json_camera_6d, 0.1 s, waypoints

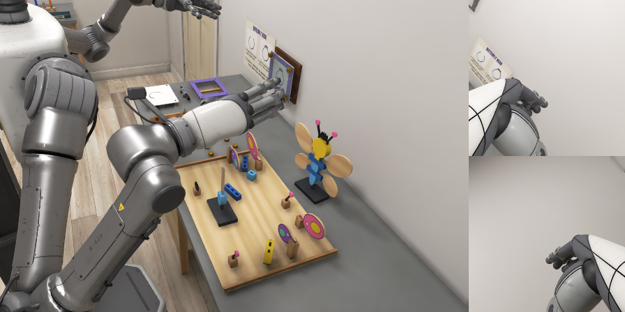R 19 -115 670, 36 -43 83, 89 -11 -44, 104, tips 9 -10 133, 25 112 135, 7 113 135, -11 113 131. L -85 -472 1190, 83 53 -16, -43 43 -79, 104, tips 9 10 133, 25 -112 135, 6 -113 135, -11 -113 131. Base. Camera 901, 4 -80 -60
{"right": {"position": [0.019, -0.115, 0.670], "rotation": [-0.280, -0.897, -0.341, 0.890, -0.110, -0.444], "gripper": 0.104, "thumb": [0.009, -0.010, 0.133], "index": [0.025, 0.112, 0.135], "middle": [0.007, 0.113, 0.135], "ring": [-0.011, 0.113, 0.131]}, "left": {"position": [-0.085, -0.472, 1.190], "rotation": [0.354, -0.729, -0.586, -0.431, 0.429, -0.794], "gripper": 0.104, "thumb": [0.009, 0.010, 0.133], "index": [0.025, -0.112, 0.135], "middle": [0.006, -0.113, 0.135], "ring": [-0.011, -0.113, 0.131]}, "base": [0.000, 0.000, 0.000]}

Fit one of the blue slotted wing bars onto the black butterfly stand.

{"right": {"position": [0.019, -0.113, 0.668], "rotation": [-0.281, -0.897, -0.342, 0.889, -0.109, -0.444], "gripper": 0.104, "thumb": [0.009, -0.010, 0.133], "index": [0.025, 0.112, 0.135], "middle": [0.007, 0.113, 0.135], "ring": [-0.011, 0.113, 0.131]}, "left": {"position": [-0.085, -0.471, 1.187], "rotation": [0.353, -0.728, -0.588, -0.431, 0.431, -0.793], "gripper": 0.104, "thumb": [0.009, 0.010, 0.133], "index": [0.025, -0.112, 0.135], "middle": [0.006, -0.113, 0.135], "ring": [-0.011, -0.113, 0.131]}, "base": [-0.025, -0.052, -0.139]}
